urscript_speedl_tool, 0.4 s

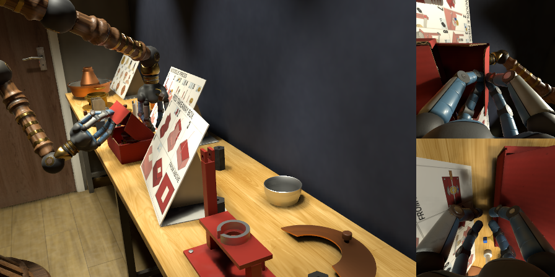R -244 484 1549, -1 100 -1, -95 -1 32, 26, tips 0 -23 179, 23 0 179, 1 22 179, -23 0 179. L -402 412 1488, 77 -51 38, -64 -60 48, 4, tips 0 12 177, 12 0 178, 1 -11 178, -11 2 178. Base. Camera 566, -2 34 94, 100 6 0

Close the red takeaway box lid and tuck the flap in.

speedl(in_tool([0.000, 0.000, 0.000, 0.00, 0.00, 0.00]), a=5) # right
rq_move(210) # right
set_thumb([0.000, 0.000, 0.000]) # right
set_index([0.000, 0.000, 0.000]) # right
set_middle([0.000, 0.000, 0.000]) # right
set_ring([0.000, 0.000, 0.000]) # right
speedl(in_tool([0.010, -0.010, 0.002, 0.20, 0.21, 0.00]), a=5) # left
rq_move(242) # left
set_thumb([0.000, 0.026, 0.010]) # left
set_index([0.028, -0.005, 0.012]) # left
set_middle([0.006, -0.030, 0.012]) # left
set_ring([-0.034, 0.006, 0.015]) # left
set_base([0.000, 0.000, 0.000])
